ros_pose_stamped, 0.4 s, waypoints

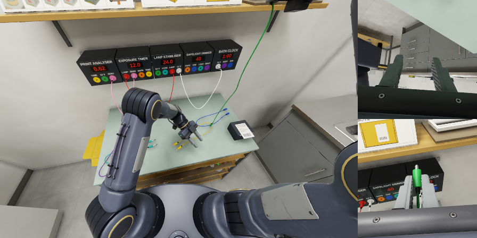R 548 -281 702, 96 5 -28, 6 -100 0, 12. L 389 -112 125, -48 -62 -62, 80 -61 0, 43. Base. Head 0 50. Camera 50 -1 740, 64 0 -77, 0 -100 0
right_pose: {position: {x: 0.5477, y: -0.2810, z: 0.7019}, orientation: {x: -0.800, y: -0.025, z: -0.600, w: 0.015}}
right_gripper: {position: 0.0121}
left_pose: {position: {x: 0.3891, y: -0.1124, z: 0.1252}, orientation: {x: 0.805, y: 0.400, z: -0.393, w: 0.192}}
left_gripper: {position: 0.0431}
base: {forward: 0.0000, left: 0.0000, turn_left: 0.000}
head: {pan: 0.000, tilt: 0.871}

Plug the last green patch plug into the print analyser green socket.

right_pose: {position: {x: 0.5384, y: -0.2785, z: 0.7565}, orientation: {x: -0.795, y: -0.004, z: -0.607, w: 0.001}}
right_gripper: {position: 0.0001}
left_pose: {position: {x: 0.3892, y: -0.1125, z: 0.1251}, orientation: {x: 0.805, y: 0.400, z: -0.393, w: 0.192}}
base: {forward: 0.0001, left: 0.0001, turn_left: 0.000}
